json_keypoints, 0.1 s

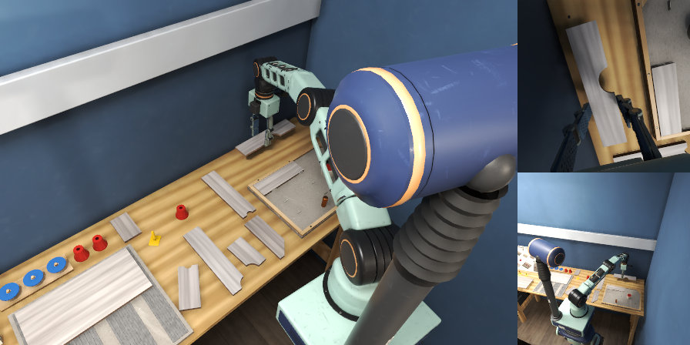R 692 -201 78, 1 0 -100, -99 -14 -1, 56. Base. Camera -151 418 975, 56 -41 -72, -56 -83 4
{"arm": {"points": [691.1, -201.6, 197.9, 729.7, -196.1, 78.2, 654.4, -206.9, 77.6]}, "base": [0.0, 0.0, 0.000]}

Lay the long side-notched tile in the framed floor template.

{"arm": {"points": [659.1, -214.9, 227.9, 692.5, -210.2, 108.0, 627.0, -219.6, 107.7]}}
